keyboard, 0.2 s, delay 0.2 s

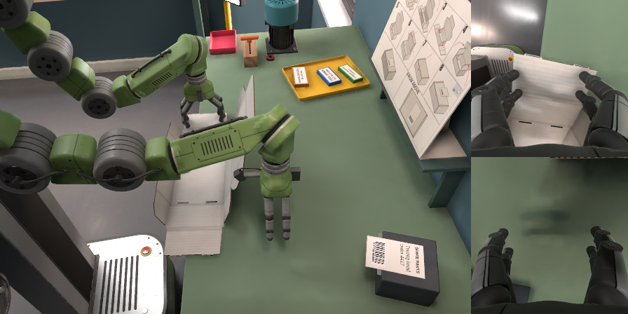R 38 740 536, -1 100 -3, -1 3 100, 126, tips 19 -74 147, 18 74 147, -18 74 146, -18 -74 147. L -167 796 955, 0 100 0, 99 0 17, 95, tips 18 55 146, 18 -56 146, -18 -56 147, -18 55 147. Base. Camera 1633, -6 72 69, 100 8 0

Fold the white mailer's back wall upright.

R> a16 f9 s21 L> x15 index 0 2 0
